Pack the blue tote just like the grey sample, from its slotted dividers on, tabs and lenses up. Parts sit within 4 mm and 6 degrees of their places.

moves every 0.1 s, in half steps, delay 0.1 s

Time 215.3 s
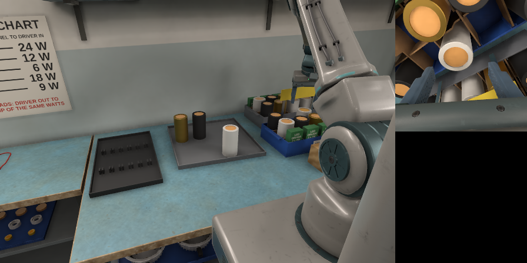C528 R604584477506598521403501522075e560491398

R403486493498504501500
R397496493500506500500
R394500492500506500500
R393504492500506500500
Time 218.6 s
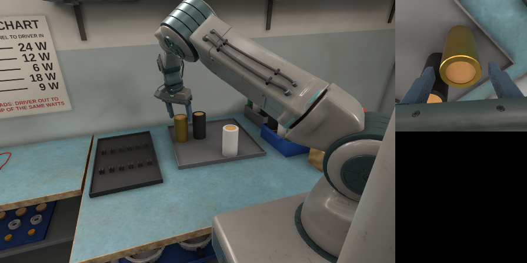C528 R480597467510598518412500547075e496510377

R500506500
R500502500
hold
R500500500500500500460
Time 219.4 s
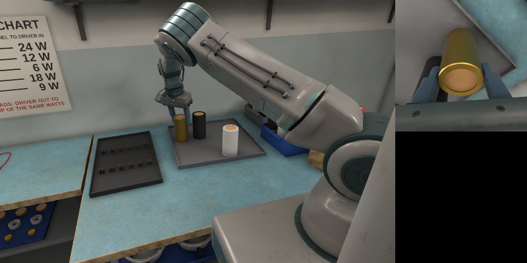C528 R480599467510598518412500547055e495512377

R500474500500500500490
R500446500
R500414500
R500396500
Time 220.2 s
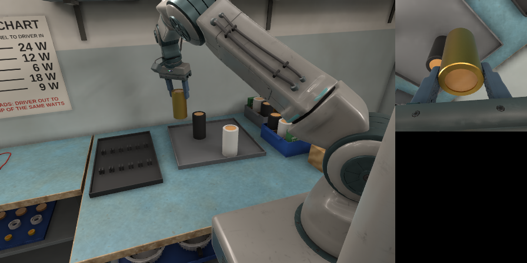C528 R481571467510598518412500547055e500501374

R590470511e528464497
R604482511
R611492511
R613496512
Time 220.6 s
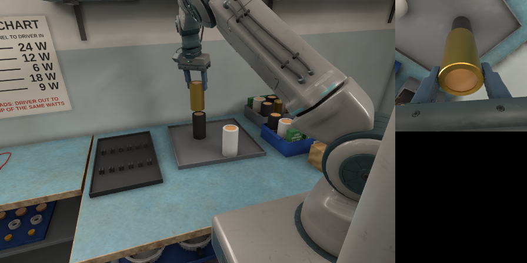C528 R500565469509598518412500547055e506493374

R613498512
R611498511
R611496511e539486517
R611496511
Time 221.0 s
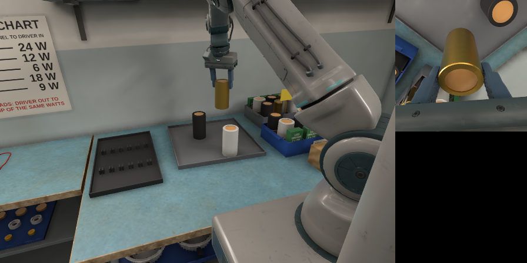C528 R525566472509598518412500547055e516487376

R611498511
R611498511
R612498510
R612498510
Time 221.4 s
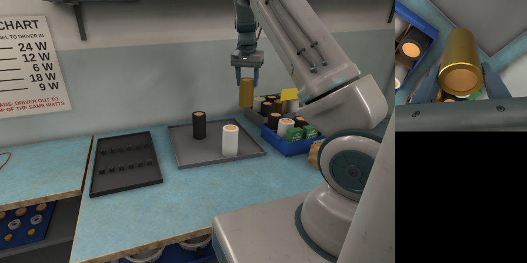C528 R549565475509598518412500547055e526485381

R611498513
R609498513e546506532
R611498511500498500500e548510531
R611498511
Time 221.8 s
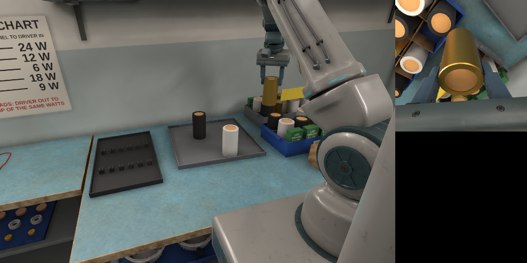C528 R573566477509598518412500547055e537484387

R611498511
R611498511
R611500511
R611502511
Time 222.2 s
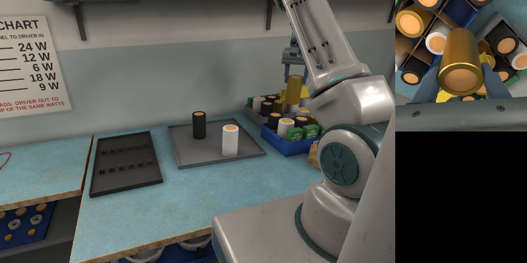C528 R597566480509598518411500546055e549487394

R609506511
R602512509e560534531
R573520506
R541522504
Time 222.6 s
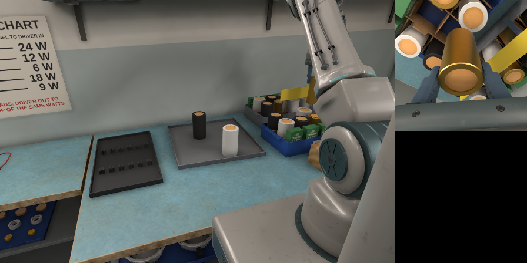C528 R620568482509598518411500546055e564493400

R515512501
R504502499
hold
hold
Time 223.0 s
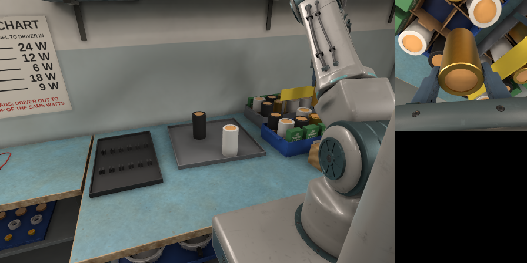C528 R623571482510598519411500546055e567496402

R500498500
hold
R500506500
R502516499
R502532499
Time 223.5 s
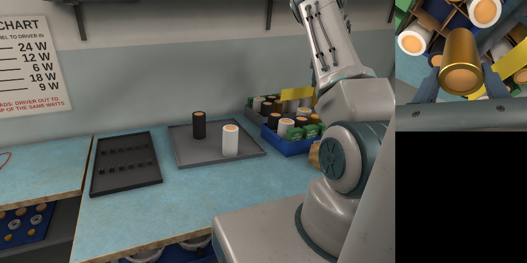C528 R623572483510598519411500546055e567496403

R502544499
R500554500
R500562500
R499568498
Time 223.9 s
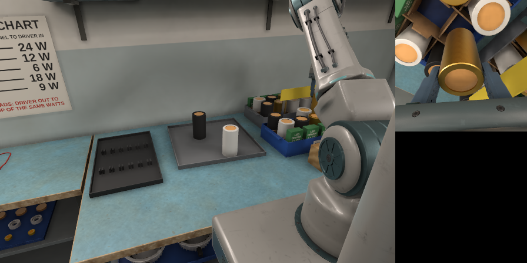C528 R624582483510598518411500546055e568499405

R499564498
R499552498
R499538498
R499528498
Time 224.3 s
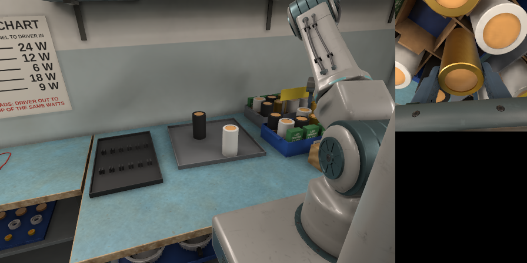C528 R624596483510598519411500546055e569505408

R500520500
R500512500
hold
hold
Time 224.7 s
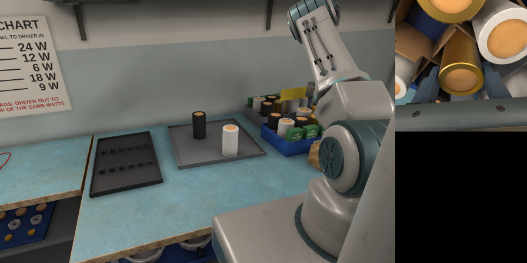C528 R624600483510598519411500546055e569507409

R500502500500500500510
R500502500500500500507
hold
hold
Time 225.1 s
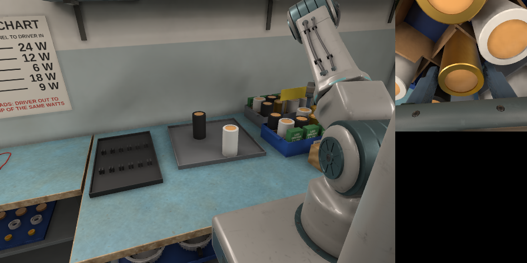C528 R624600483510598519411500546062e569507409

R499488498e494498500
R500466500e492488494
R498444501e494478489
R497430499e493470483
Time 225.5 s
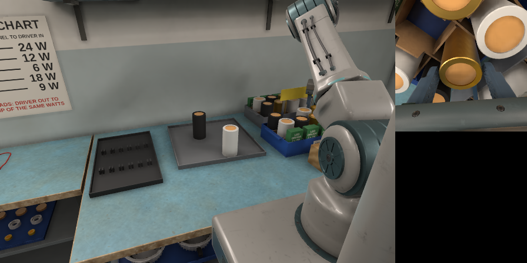C528 R624595483510598519411500546062e568506408

R480436492498500501512
R451452478
R424472466497500503500
R409484458495500504500
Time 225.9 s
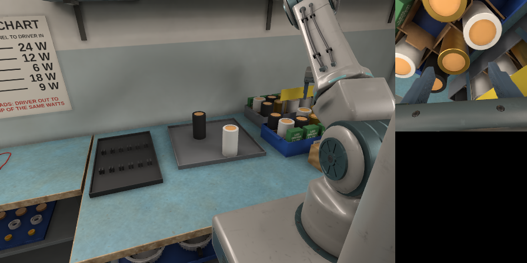C528 R616583479509598518411500546074e564498404

R406496455494500502500
R403502453494500502500
R401504454494500502500e440472463
R401504454492500502500e440476463
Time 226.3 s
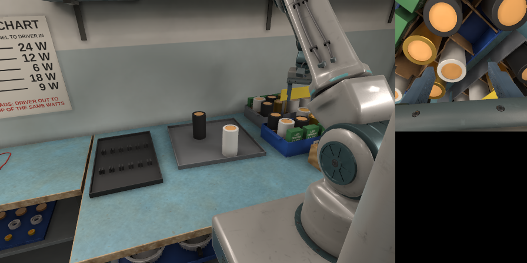C528 R596582470507599514411500546074e551488395

R401504454493500504500e448478462
R403504453493500504500
R403504453492500502500
R401504454492500502500
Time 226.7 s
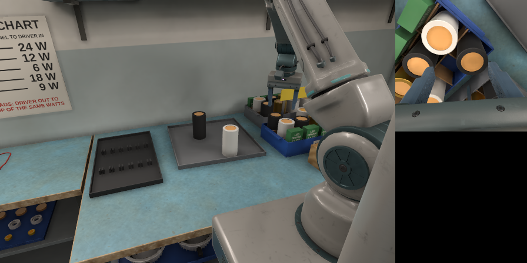C528 R574584459505599510411500546074e539483386

R401504454493500504500
R403502453493500504500
R403504453493500504500
R401504454495500504500e460492460
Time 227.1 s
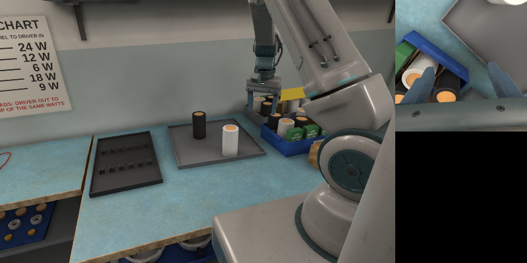C528 R553584449502600505411500546074e531479377

R402504456494500502500
R402504456494500502500
R418504461
R443502472497500503500
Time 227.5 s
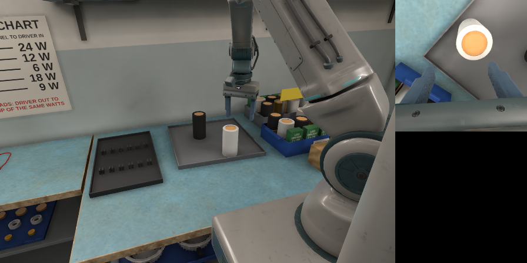C528 R532586439501600501411500546074e523478368

R465502484
hold
hold
hold
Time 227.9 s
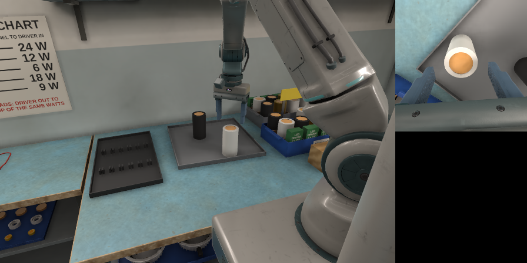C528 R525586436500600500411500546074e520477365

R501514502
R501532504
R503546503
R503552501
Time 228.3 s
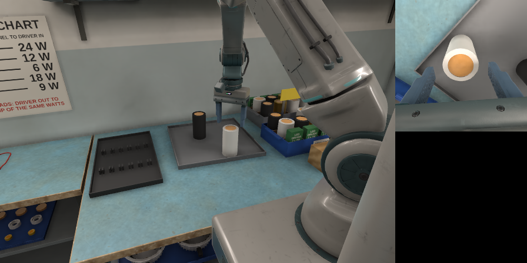C528 R526590437500600500411500546074e520479367

R503546501
R501536502
R500518500
R500506500
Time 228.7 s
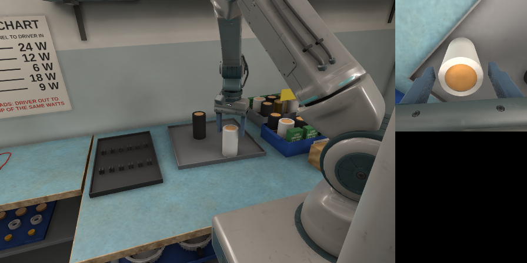C528 R526599437500600500411500546074e518483372

hold
R500500500
R500500500500500500460
R500500500500500500460
R500500500500500500460
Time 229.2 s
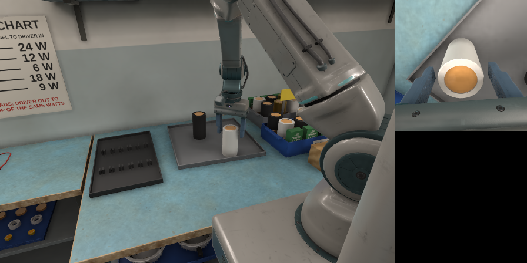C528 R526600437500600500411500546065e518483373

R500500500500500500490
R500496500500500500490
R500478500500500500490
R503454501e505482477
R508428504e513472469
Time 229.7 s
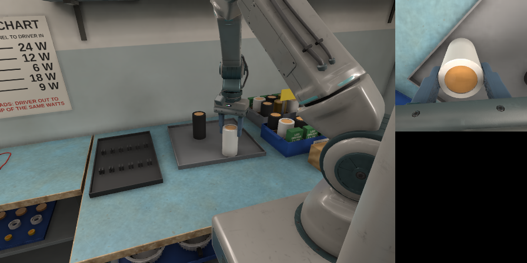C528 R526598437500600500411500546055e518482372

R516410510e523468467
R538412521e530472482
R558428532
R574446539
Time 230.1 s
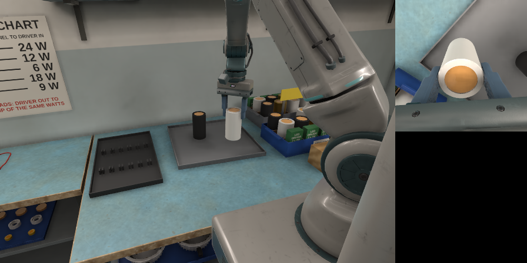C528 R530581439500600500411500546055e523476366

R581458543
R585468544
R586474546
R587476548
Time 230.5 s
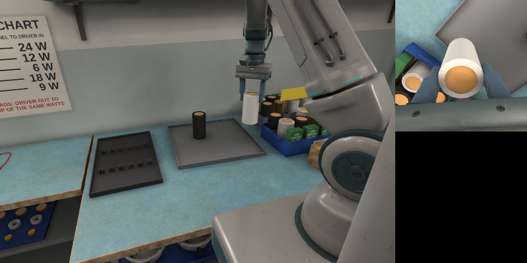C528 R547572448500600500411500546055e530476372

R589478547e530522547
R589478547
R586478546
R588480545
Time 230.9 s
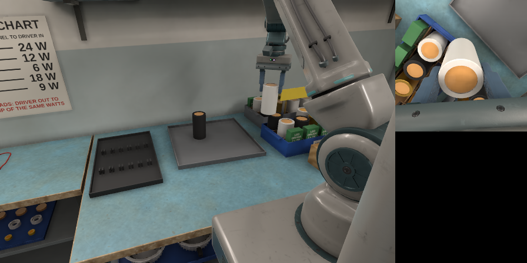C528 R566567459500600500411500546055e538480382

R588488545
R581504543500500500500
R566518536
R543528522
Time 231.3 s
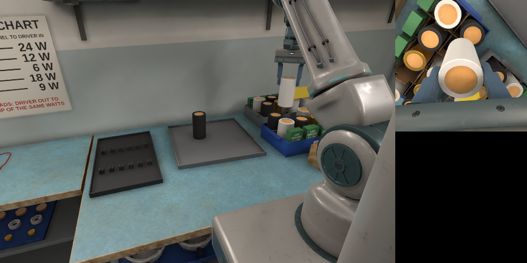C528 R585565469500600500411500546055e548486392

R520528508
R503518503
R500504500
hold
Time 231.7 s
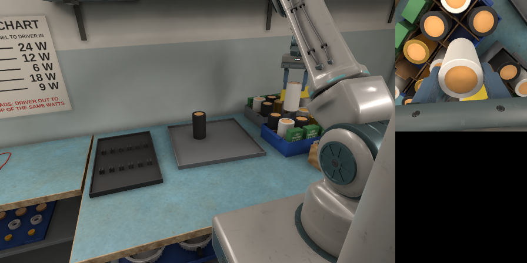C528 R591570472500600500411500546055e551491397

hold
hold
hold
R501510496e492504502
R500524494
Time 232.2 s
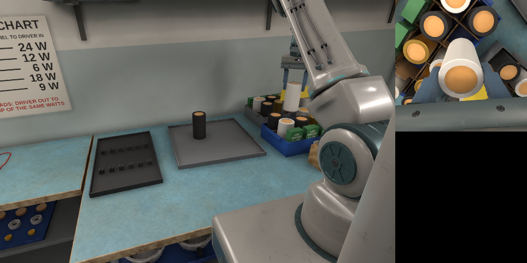C528 R591570472500600500411500546055e551490397

R499540496
R499550498
R499562498
R500568500
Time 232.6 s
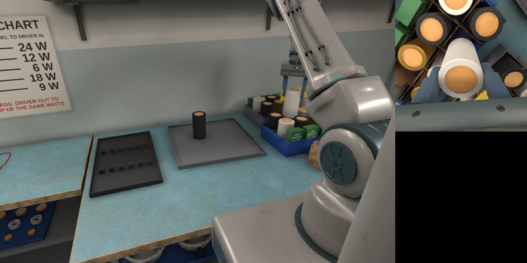C528 R591579471500600500411500546055e550493399

R502568499
R502560499
R499546498
R497534499
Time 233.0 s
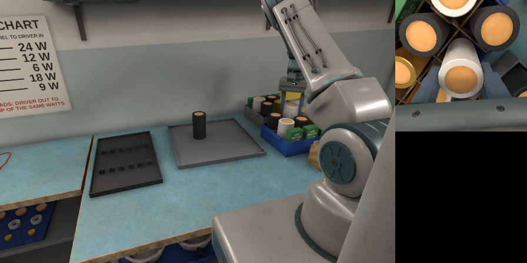C528 R591593471500600500411500546055e550498403

R499524498
R502516499
hold
R500500500
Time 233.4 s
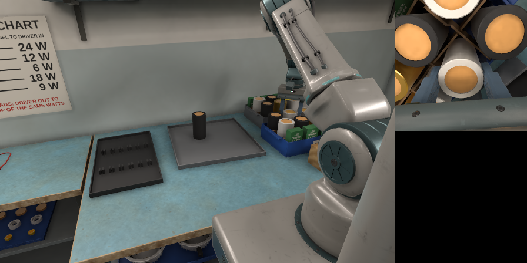C528 R591600471500600500411500546055e551501405

hold
hold
R500502500500500500510
R500502500500500500507
hold
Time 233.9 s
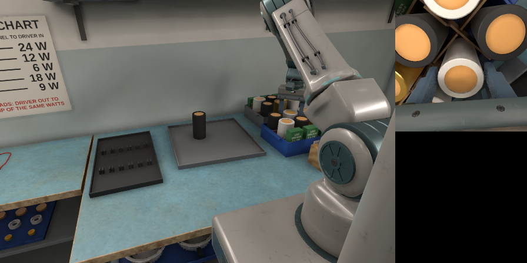C528 R591600471500600500411500546065e551501405

hold
R500488500e492498496
R500466500
R498444501
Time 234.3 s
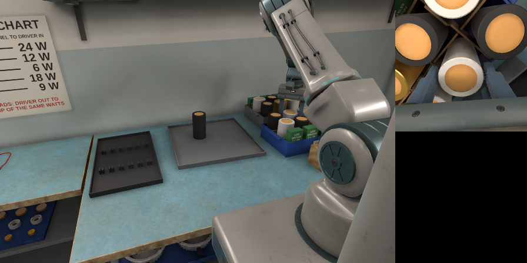C528 R591598471500600500411500546062e550501405

R497432499
R481436500500500500512
R453452503500498500500
R423472502
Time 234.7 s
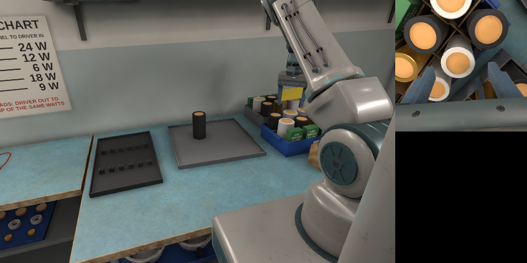C528 R586584471500600500411500546074e548494399

R406488501500496500500
R398498501500496500500e446496482
R396502502500496500500e444502482
R396506502500496500500
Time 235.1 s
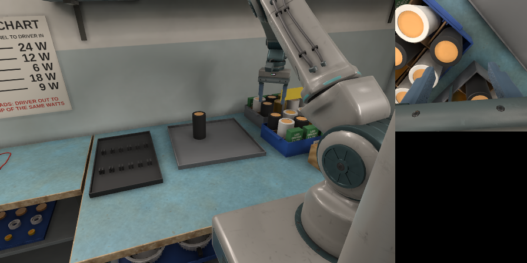C528 R567583471500600500410500544074e540493396

R398506501500496500500
R396506502500494500500
R395506500500494500500
R395506500500496500500
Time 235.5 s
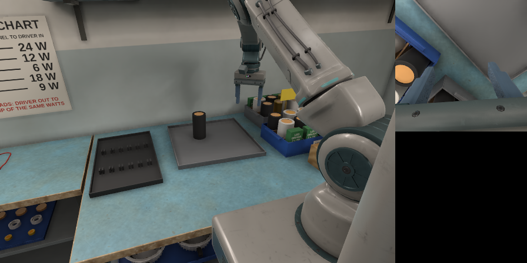C528 R544584472500600500408500540074e529494392

R396506502500496500500
R396506502501494502500e455522491
R395506500
R397506499500496500500
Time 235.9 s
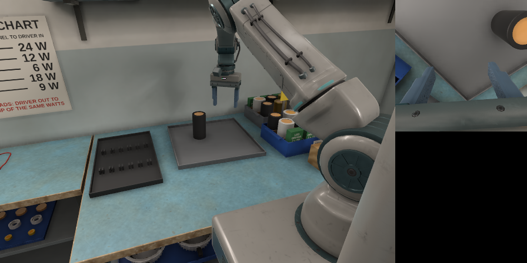C528 R522585472500600500407500537074e520497390

R399506501500496500500
R414506500
R437504501500498500500
R465502501
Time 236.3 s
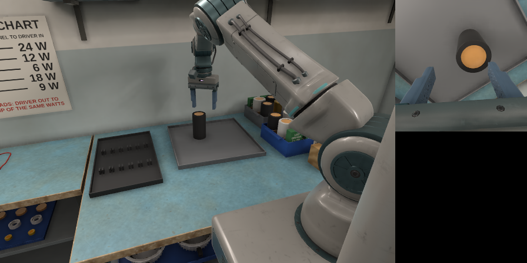C528 R502586472500600500406500535074e512503389

R487500500
hold
hold
hold
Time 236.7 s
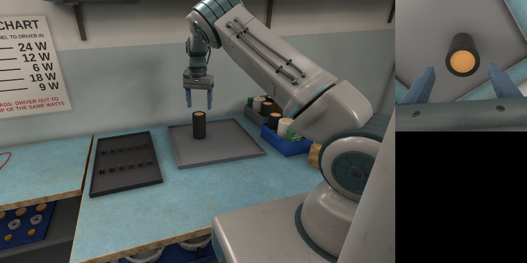C528 R499586472501600500406500535074e511505389

R501516502
R499530503499500503500
R498544501
R498548501
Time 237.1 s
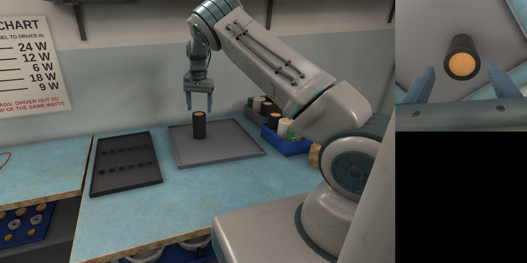C528 R498591473499600500406500535074e511506390

R500544500
R500532500
R500518500
R499508498
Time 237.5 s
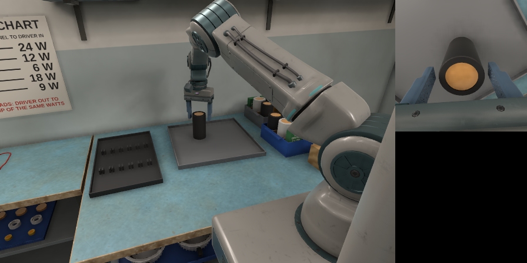C528 R498599472499600499406500535074e510510392

hold
hold
R500500500500500500460
R500500500500500500460
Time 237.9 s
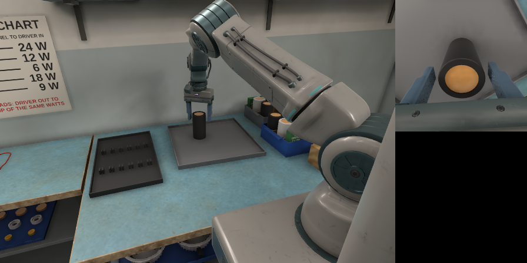C528 R498600472499600499406500535073e510510392

R500500500500500500460
R500500500500500500490
R500496500500500500490
R500476500500500500490e496494493
R503448501
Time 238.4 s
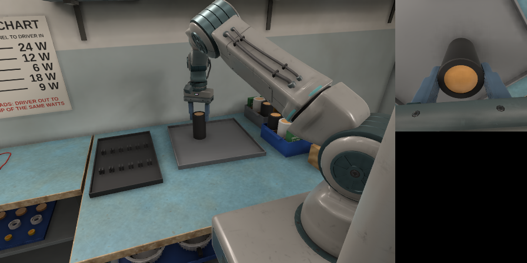C528 R498599472500600499406500535055e510510392

R513420500
R529406499
R556412499
R581432497
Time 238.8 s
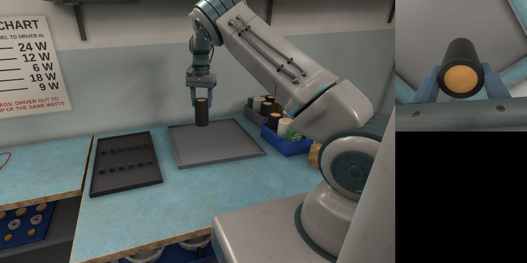C528 R502582472499600500406500535055e512503389

R599456496
R605472494
R607480493e535472497
R608482495
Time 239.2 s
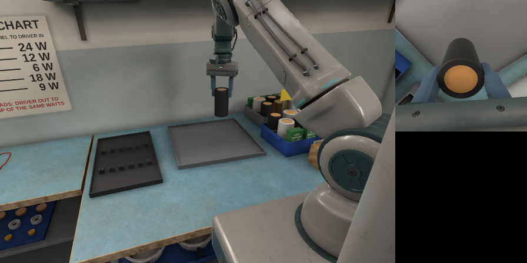C528 R524574471499600500406499535055e521493387

R608482495
R609484494
R609484494
R607484493
